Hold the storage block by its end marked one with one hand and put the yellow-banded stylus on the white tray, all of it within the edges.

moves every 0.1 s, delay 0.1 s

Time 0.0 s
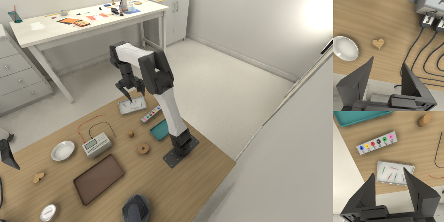C550 R461635383500600498425499434075 L353637284501600500426501432075

hold
R501501499499502500500 L505499504502500500500
R503503497496506501500 L513496511505501500496
R507503496495511501500 L526496519509503501500
R512501495493517501500 L540496528512507501497
R517500495492522501500 L553494537516510502500
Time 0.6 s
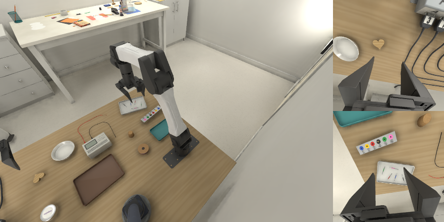C550 R461635383500600497424498435075 L354638285502600501426502433071

R519499496492526502496 L560492545519512503497
R518498498492528503500 L562492549521512504500
R517499499493530504500 L563493550521512504496
R515498501494530504500 L562495551521512505500
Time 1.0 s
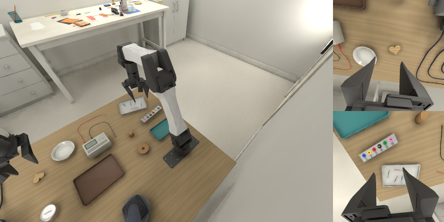C550 R467637384499600491413494450071 L370637294501599511418507444065

R513499502495531505500 L560496551521512505497
R512499503495531505500 L560498552520511505500
R512500504495531505497 L559499553520511505497
R512501504495531504500 L559498555520510505500
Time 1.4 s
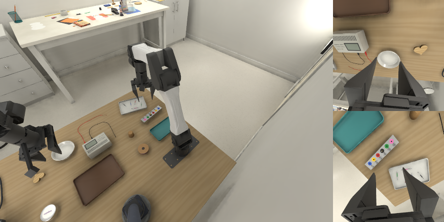C550 R472638385495599485404491475071 L388637306500597525410511459058

R512501504494530504500 L559497556521510505496
R512502504494530504500 L559495556521511505500
R512502503494530504497 L561495556521511505497
R513502504494531504500 L562496556521512505500
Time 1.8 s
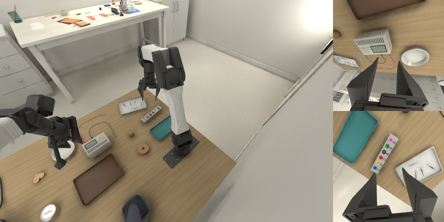C550 R478640386490597480400490501068 L407637320502591541404513474051

R513503504495531504500 L563499556520513505497
R513504505495531504500 L564498558521513505500
R512508505494530503500 L565495559522514505500
R512511505493530503500 L566493560523515505500
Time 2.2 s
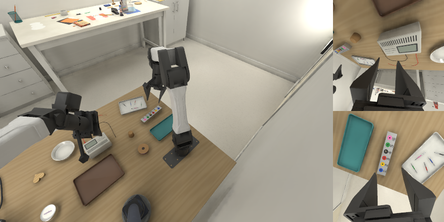C550 R484643386484596475404491528065 L425637331505585553401512490045

R512516506492530503497 L567493559523515505495
R511517505492528502500 L567495558523515505500
R509518505492526502500 L567498557522515505500
R506515505494522502500 L566501556521515505500
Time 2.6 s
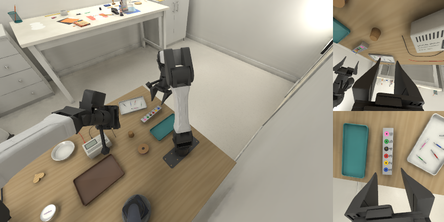C550 R489647387477593473415494552062 L444637344511575565401510507040

R503513504495517502500 L565502554521515504496
R500510504496512502500 L560502550519514504500
L553502544518512504500
R497506502498506502500 L542500537515509503500
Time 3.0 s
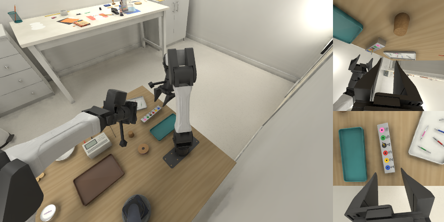C550 R492649388473592473424497565062 L462639357519564574403504522036

L532499529512507503500
L521498521
L512498515507503502500
hold
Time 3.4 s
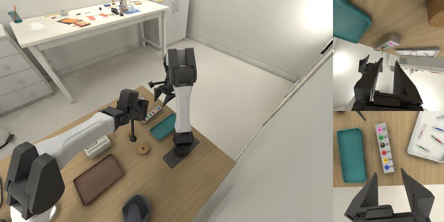C550 R491650388472592473425496567062 L473639364525557578405500530036

hold
hold
hold
hold
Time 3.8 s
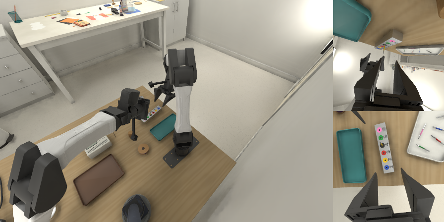C550 R491650388472592473426496567062 L474638365525555579405499531036

R499509498501501499496 L508506508502499499497
R499514497504500497488 L512511511503497497489
R499526494504499497500 L519519516503497495500
R499535493503499496497 L524528520503496495497
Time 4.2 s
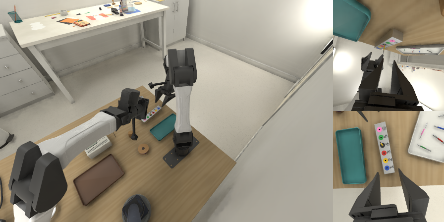C550 R491652387472592473426497567050 L474639366525555580405499531025

R499535497503499497500 L524532521502497495500
R499532501503500497489 L519531519500498496500
L513525516499499497500
R501519502500501498488 L507516515499500497500
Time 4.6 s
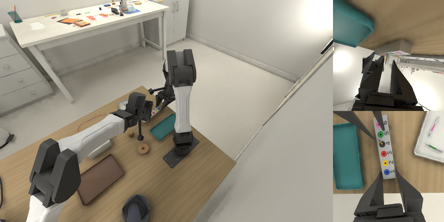C550 R491659385473593474425496566036 L479648370526554580404502529022

L505509512
R501514500 L503506508499501497497
hold
R501515500
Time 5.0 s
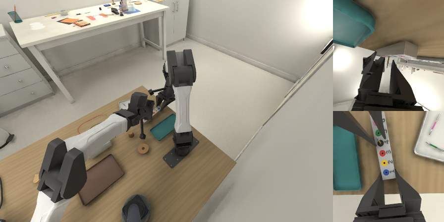C550 R491660386473593475425496566032 L480648373527553581405503530019

R501515500499500498490 L500512502497500499500
hold
hold
L499512501
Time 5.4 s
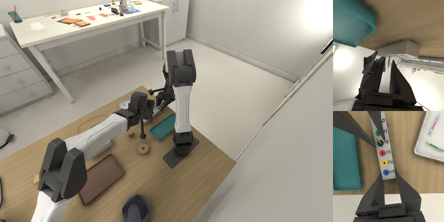C550 R491660386473593475425496566032 L481648374528552581405504530019

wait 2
R504515503501499497500 L498512501497499500495
R506515506503499496500 L498512501497499500481
R506515506503499495500
R507515506 L499509501
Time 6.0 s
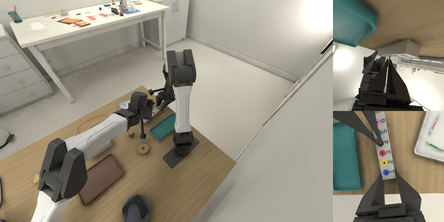C550 R491660386473593475425496566032 L481648374527552581405504530002

R508515508504499495500 L500491502501500498500
R509515510505499494500 L502472504505500497500
L503462504507500496500
L503454504508500496500
L503447504509501495500
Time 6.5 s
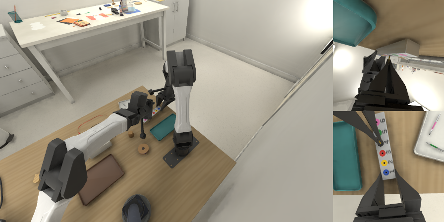C550 R491660386473593476425496566032 L481647374527552581405503530002

L503441504510500494500
L503439504511500494500
L503441504
L503448504
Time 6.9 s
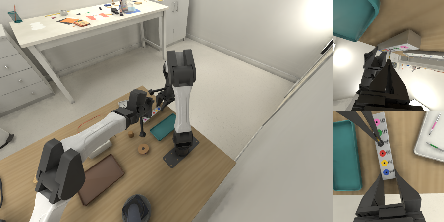C550 R491660386473593476425496566032 L481641374528549582405504530002

hold
hold
hold
R507512508504499495500 L500487503503503501500
R505510506503499496500 L497501503500505505500
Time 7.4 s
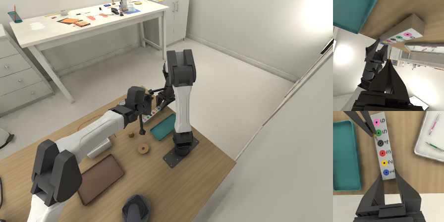C550 R491660386473593476425496566032 L481637374528547584405504530002

R504507504502500498500 L492504504500509510500
R503504503501500499500 L488504505501512515500
R502504503 L482506507501514520500
L477511508500516523500
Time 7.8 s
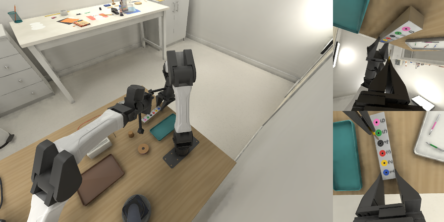C550 R491659386473593475425496566032 L480635375531547583407496537002

L475515508500517526500
L474519507499519528500
L474521505498519529500
L475521504498520529500
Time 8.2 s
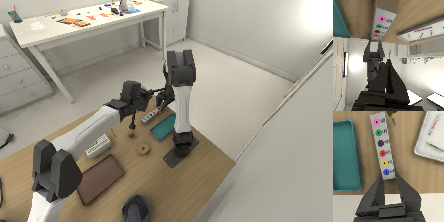C550 R491659386473593475425496566032 L474634378531550581414479546002

L475520504499520529500
L475519503499520529500
L474519504499520529500
L474518505499520529500
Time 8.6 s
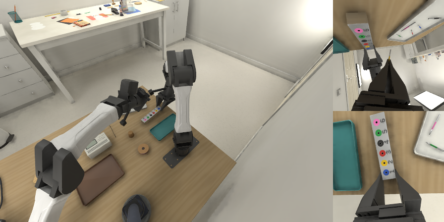C550 R491659386473593475425496566032 L468635379531555577428460557002

L473518506499520529500
L472519506499519530500
L470521506499518530500
L469522506499517531500
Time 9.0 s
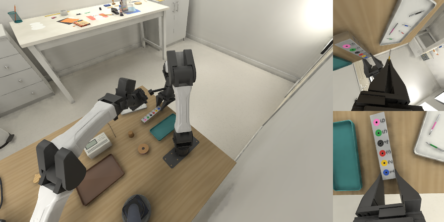C550 R491659386473593475425496566032 L462636381529560574449444565002

L468524505499517531500
L467525505498517532500
L467527506498517532500
L468528507498518531500
